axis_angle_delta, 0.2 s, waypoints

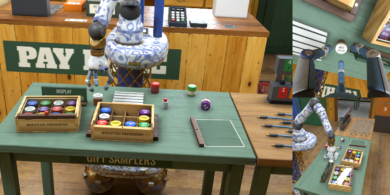R 480 -109 96, -1 0 -100, -17 -99 0, 53, tips 0 -34 147, 30 17 147, -30 17 147. Base. Camera 1962 109 760, -90 0 -43, -2 100 4

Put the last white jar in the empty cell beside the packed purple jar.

position: -0.8 -0.2 -0.1; rotation: 0.00 0.00 -1.00 5.0; gripper: 5.3; thumb: 0.0 0.0 0.0; index: 0.0 0.0 0.0; middle: 0.0 0.0 0.0
base: 0.0 0.0 0.0
